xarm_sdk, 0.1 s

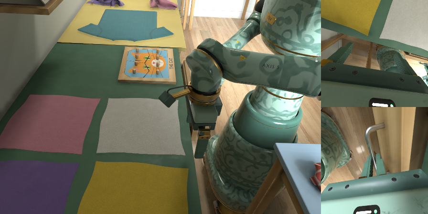R 323 -45 682, 31 -2 -95, 95 -5 31, 10. L 438 351 863, -1 0 -100, 0 -100 0, 110. Base. Camera 577 760 1307, -9 -76 -65, -100 7 5
right.set_servo_cartesian([322.7, -45.4, 681.5, 161.9, 0.0, 86.7])
right.set_gripper_position(77)
left.set_servo_cartesian([437.8, 351.1, 863.4, -179.8, 0.4, -0.1])
left.set_gripper_position(850)
base.move(0.0, 0.0, 0.0)

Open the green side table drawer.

right.set_servo_cartesian([315.8, -46.3, 680.2, 162.9, 0.0, 86.2])
right.set_gripper_position(57)
left.set_servo_cartesian([437.7, 350.9, 863.6, -179.7, 0.3, -0.1])
base.move(-0.2, 0.0, 0.0)
